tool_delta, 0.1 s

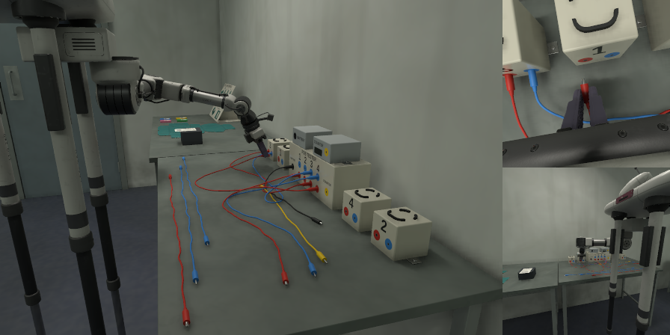R 53 360 1389, 40 91 12, 29 0 -96, 10. Base. Camera 1239, 0 29 96, 100 1 0

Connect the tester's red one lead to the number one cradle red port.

R499500517498501503490
